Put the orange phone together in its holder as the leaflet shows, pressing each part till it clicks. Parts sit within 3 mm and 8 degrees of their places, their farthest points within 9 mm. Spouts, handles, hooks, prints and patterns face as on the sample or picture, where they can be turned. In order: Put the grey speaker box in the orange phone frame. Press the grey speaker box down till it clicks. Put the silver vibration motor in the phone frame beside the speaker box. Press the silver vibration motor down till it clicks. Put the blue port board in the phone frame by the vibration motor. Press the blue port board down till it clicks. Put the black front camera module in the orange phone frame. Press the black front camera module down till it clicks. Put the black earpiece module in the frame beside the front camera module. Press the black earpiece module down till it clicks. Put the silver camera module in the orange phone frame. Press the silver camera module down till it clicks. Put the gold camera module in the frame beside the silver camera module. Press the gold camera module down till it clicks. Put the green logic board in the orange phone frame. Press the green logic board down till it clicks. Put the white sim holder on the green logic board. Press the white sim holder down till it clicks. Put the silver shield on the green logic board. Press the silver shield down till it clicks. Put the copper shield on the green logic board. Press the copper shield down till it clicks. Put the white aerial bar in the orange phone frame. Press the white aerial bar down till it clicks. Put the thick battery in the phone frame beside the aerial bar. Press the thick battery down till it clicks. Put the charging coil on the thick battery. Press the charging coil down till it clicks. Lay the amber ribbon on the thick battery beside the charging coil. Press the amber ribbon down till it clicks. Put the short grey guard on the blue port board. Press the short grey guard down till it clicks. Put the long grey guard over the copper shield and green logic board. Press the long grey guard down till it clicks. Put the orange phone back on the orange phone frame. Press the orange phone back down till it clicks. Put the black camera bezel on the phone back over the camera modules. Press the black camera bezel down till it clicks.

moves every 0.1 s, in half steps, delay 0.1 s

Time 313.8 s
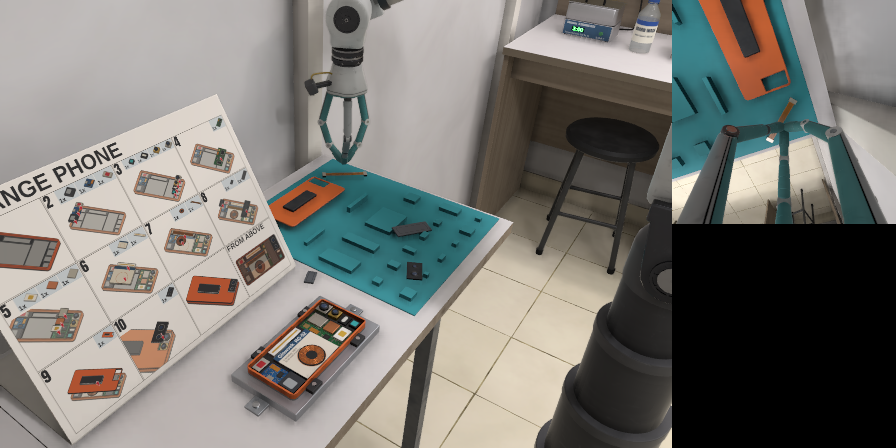C535 R510648522500600500494500600000t500494699i505504699m494504699e592538516

R504514495501498502500t500492500i508504500m493504500
R505514497
R505514497
R503516498
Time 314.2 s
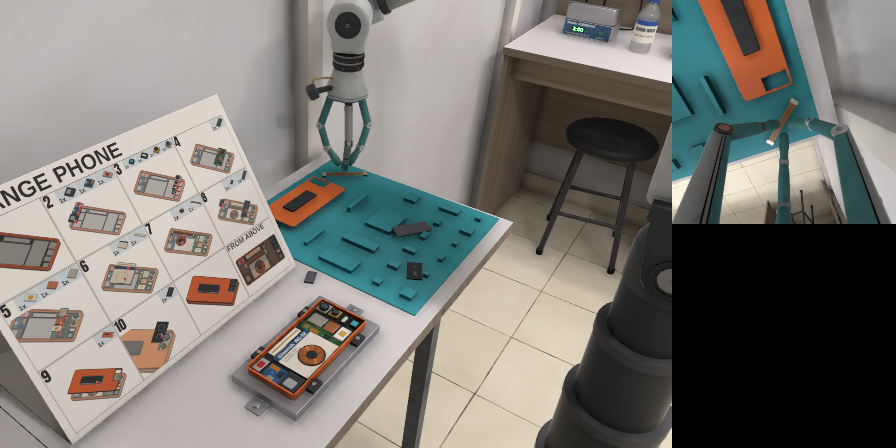C535 R511650522500600500493500600014t500487699i511507699m489507699e592540516

R501518497
R501516497
R501512497
hold
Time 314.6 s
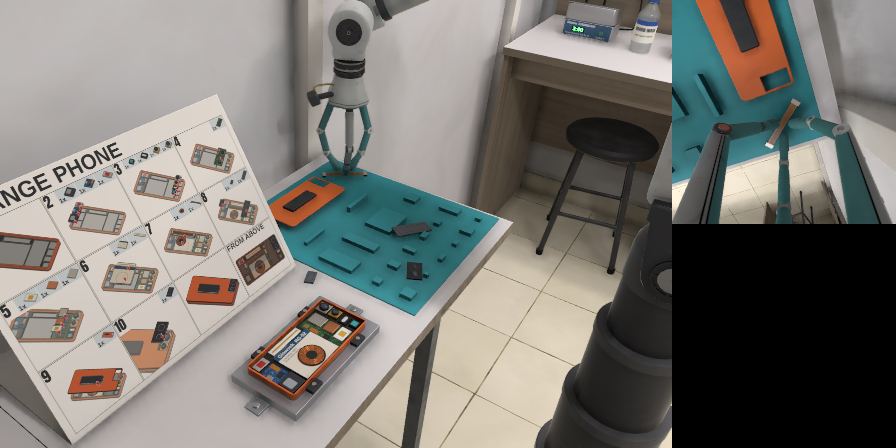C535 R511654522500600500493500600017t500486699i513508699m487507699e592541516

hold
hold
hold
Rt500504500i496498500m504498500
hold
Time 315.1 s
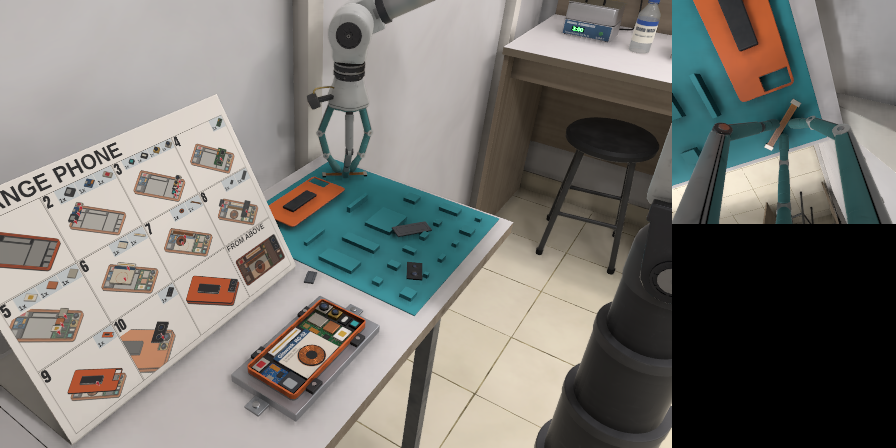C535 R511655522499600500493500600017t500486699i513508699m487507699e592542516

Rt500504500i496498500m504498500
Rt500504500i496498500m504498500
Rt500504500i496498500m504498500
Rt500504500i496497500m504498500
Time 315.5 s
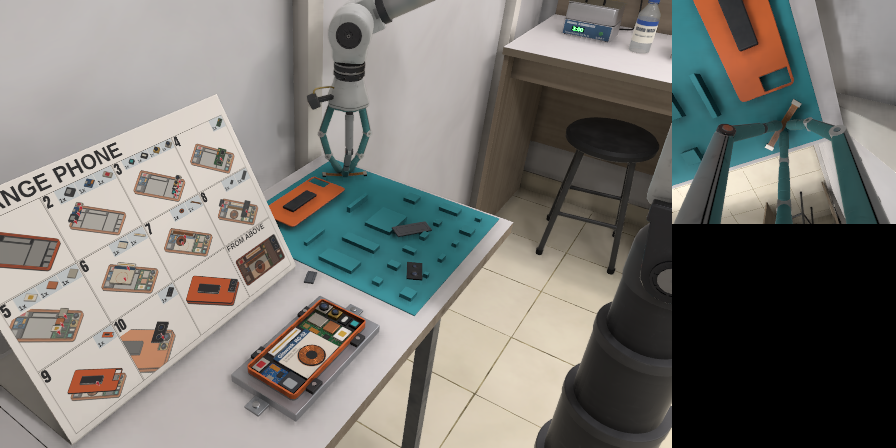C535 R511655522499600500493500600006t500491699i509505699m492505699e592542516

Rt500501500i496497500m504497500
Ri499499500m501499500
Rt500504499i496497498m504497498
hold
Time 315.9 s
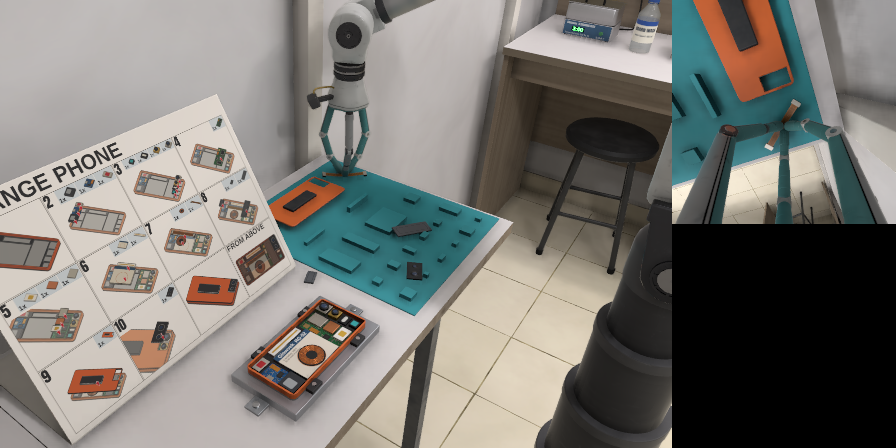C535 R511655522499600500493500600002t500492700i506504700m494504700e592542516

hold
hold
R501494497
R501490497
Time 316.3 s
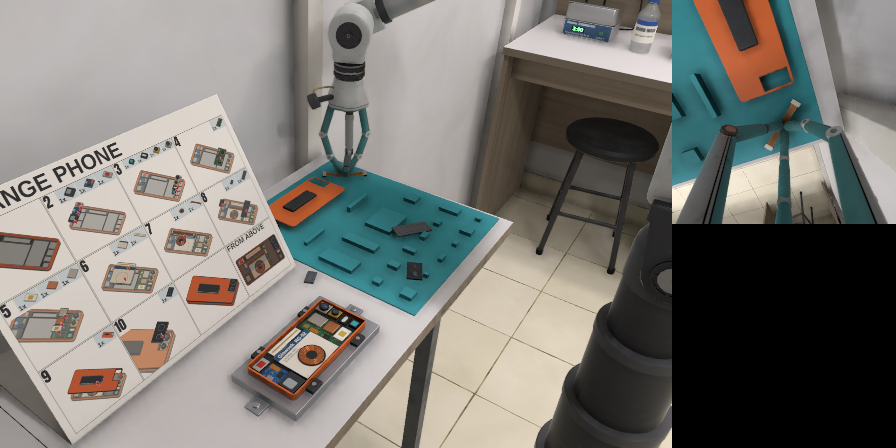C535 R511655522499600500493500600001t500492700i506504700m495504699e592542516

R501484497
R501480497
R501476497
R501474497
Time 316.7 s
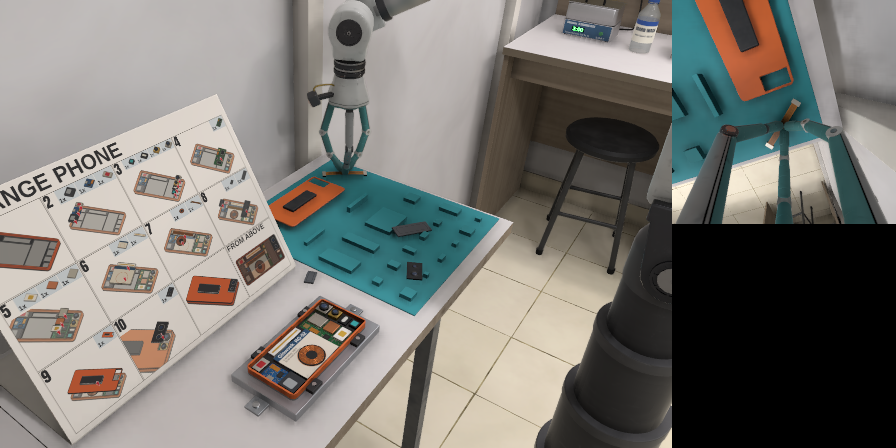C535 R511653522499600500493500600001t500492700i506504700m495504699e592541516

R501472494
R501474494
R501480497
hold
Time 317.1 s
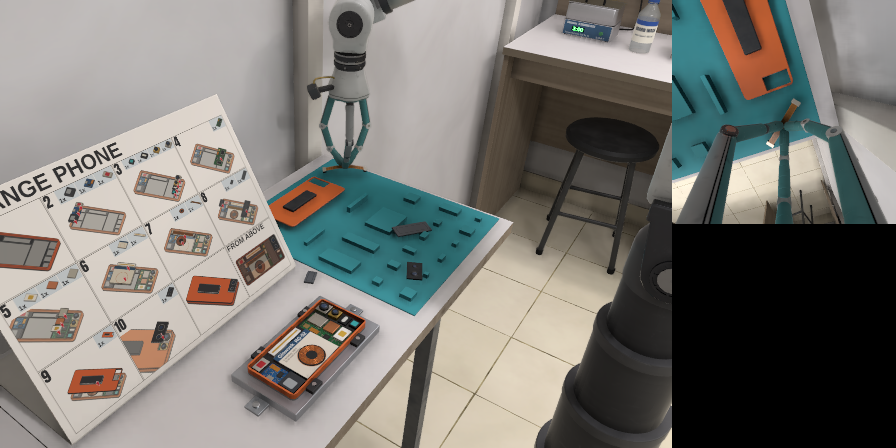C535 R511649522499600500493500600001t500492700i506504700m495504699e593539517

hold
hold
R497490475500496500500
R494484448500492500500
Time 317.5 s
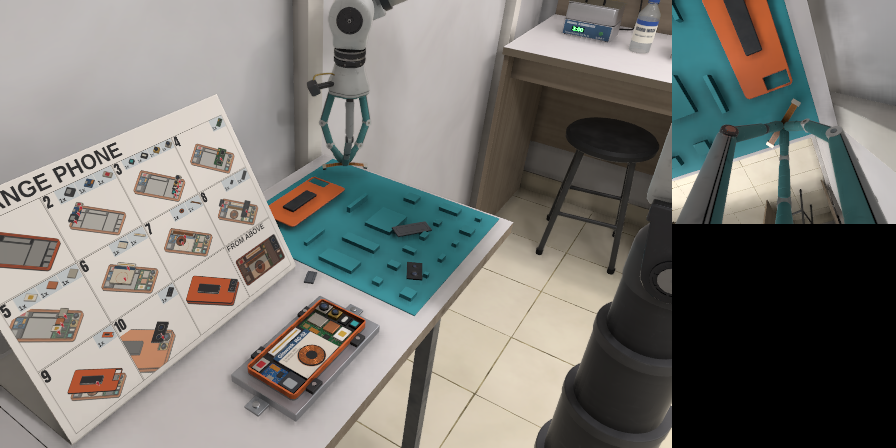C535 R511648522499600500493500600001t500492700i506504700m495504699e593538517

R487480410502486499500
R481482380502480499500e469482490
R477484360502476499500
R474486353499474498500
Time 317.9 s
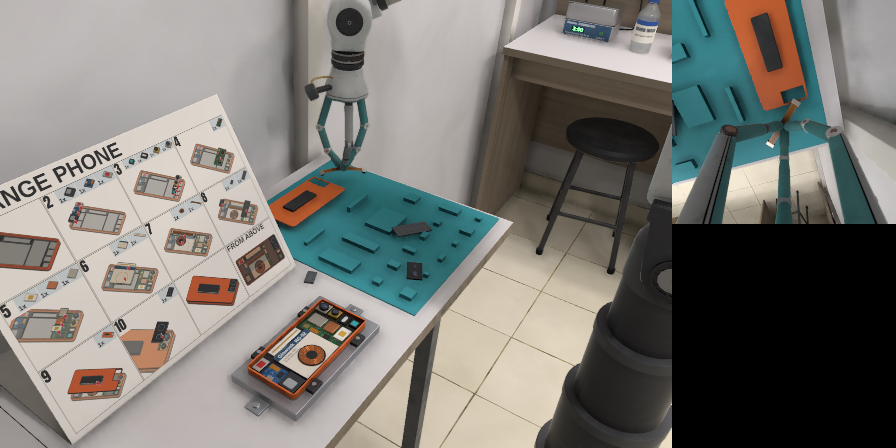C535 R509646511500600501487499599001t500492700i506504700m495504699e591536516

R477490349499472498500
R475490350500470500500
R477492349500470500500
R475492350500470500500
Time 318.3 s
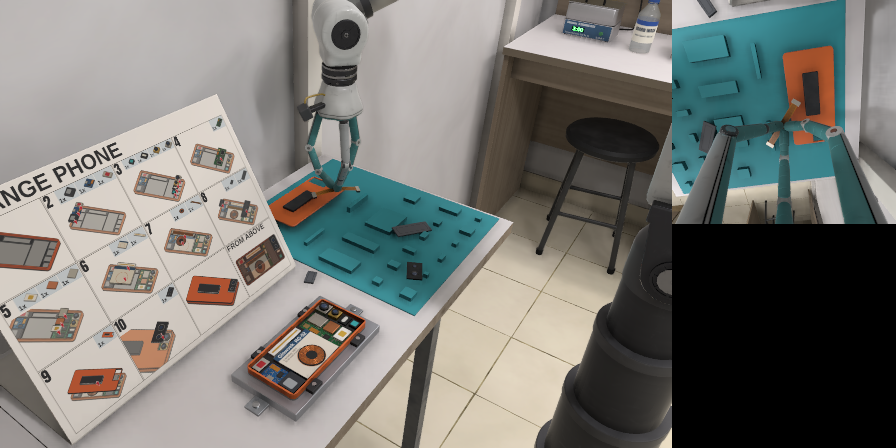C535 R506645490500600501474499596001t500492700i506504700m495504699e582535512

R477494349500470500500e428500455
R477496349500470500500e422504447
R476498352500468500500e426502444
R478500350499468498500e422510435
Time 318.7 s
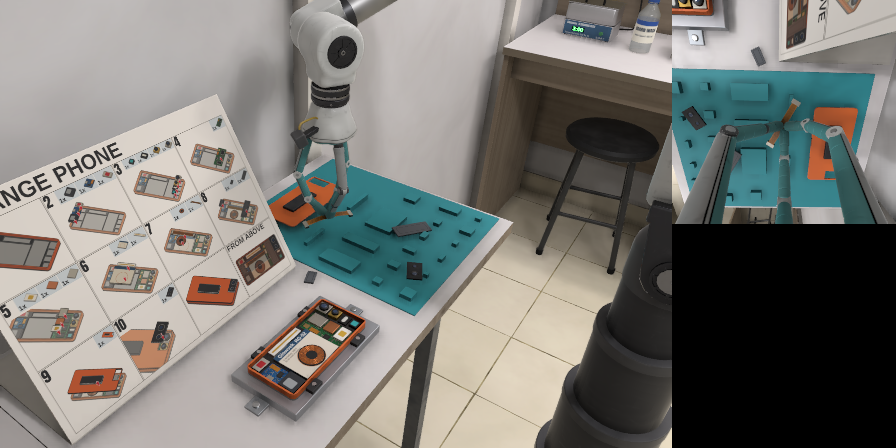C535 R502644466500600501458499591001t500492700i506504700m495504699e570535505

R477500349497470499500e424510431
R477500349498470501500
R475500350500470500500
R475502350500470500500
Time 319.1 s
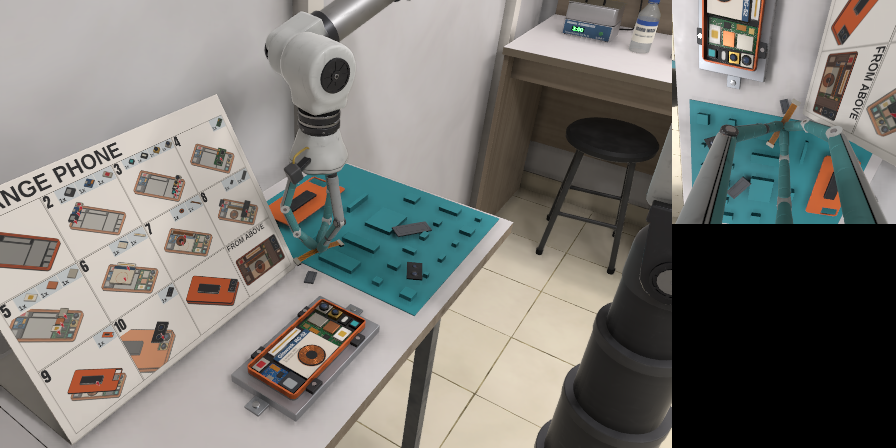C535 R497644439500600500441500581001t500492700i506504700m495504699e557536494

R475504350500470500500
R476504352500472500500
R479506357500474500500
R480506368498476501500
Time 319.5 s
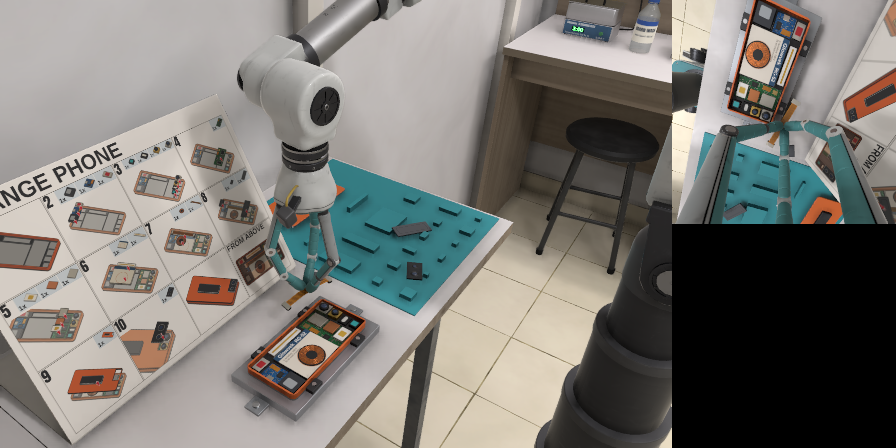C535 R493645415501600501428500569001t500492700i506504700m495504699e545539478

R484508392498482501500
R489508420
R493504454501494502500
R499502477
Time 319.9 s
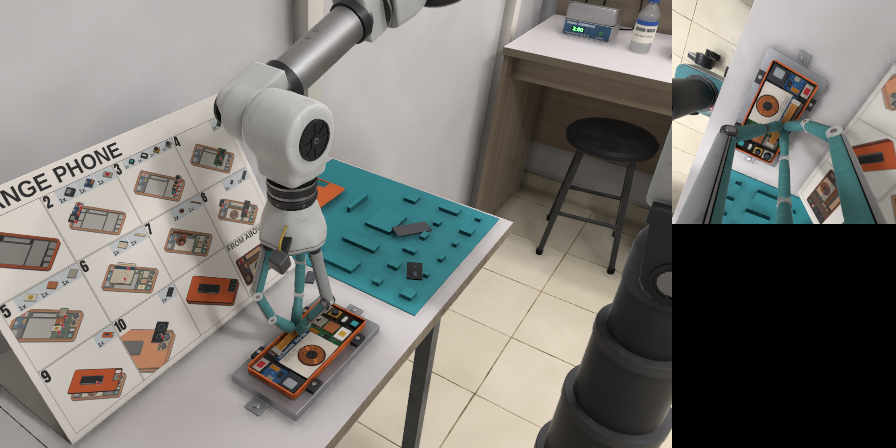C535 R490646396501600500421500561001t500492700i506504700m495504699e538542464

hold
hold
hold
hold
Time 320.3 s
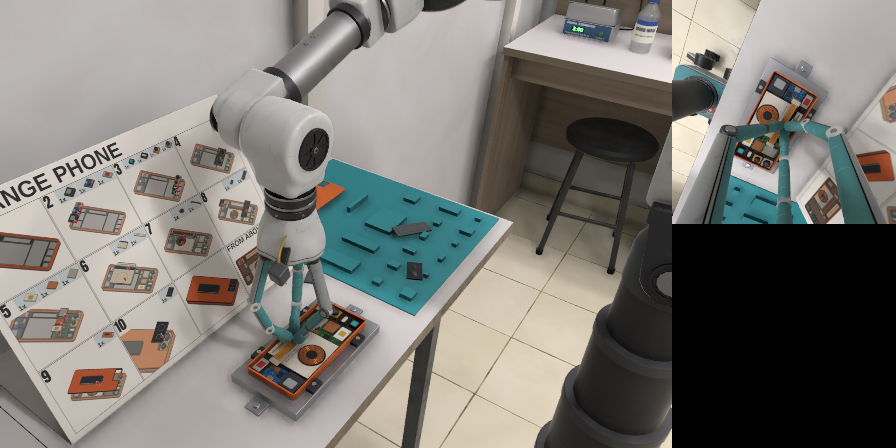C535 R489647394500600501420500560001t500492700i506504700m495504699e537542461

hold
R500500500
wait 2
R502508499
R502518499
R502520499
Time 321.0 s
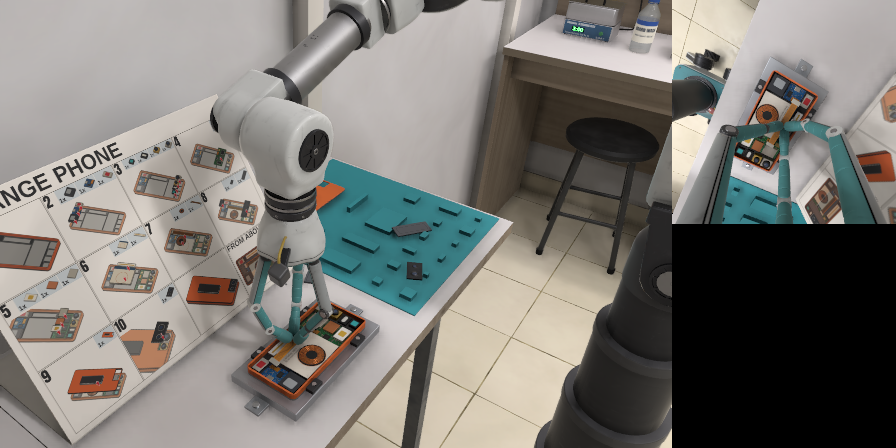C535 R489647394500600501420500560001t500492700i506504700m495504699e537542462

R501514497
R499506498
hold
hold
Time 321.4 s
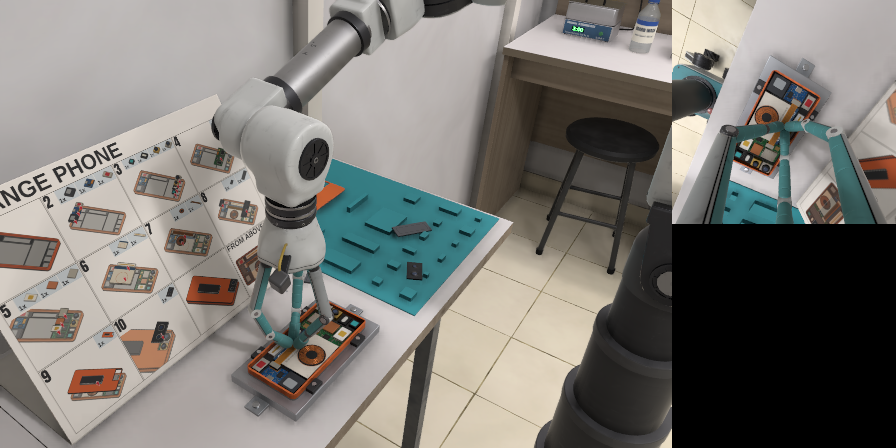C535 R489650394500600501420500560001t500493699i506504700m495504700e537544461

Rt500502499
Rt500500499i499498499m501498499
R499502498500500500500t500497500i503501500m497500500
Rt500495500i505502500m494502500
Rt500494501
Rt500494501i505503500m495503500
Rt500494502i504502501m496502501
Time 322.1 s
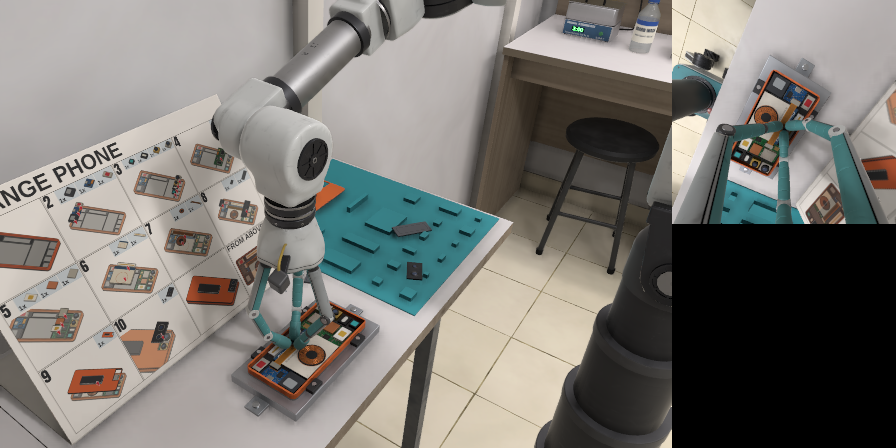C535 R489650394500600500420500560006t500491698i508505699m492505699e537544461

R502496499i504502501m497502501
R502488499
R503476498t500496501
R502466496t500496501i499500500m501500500
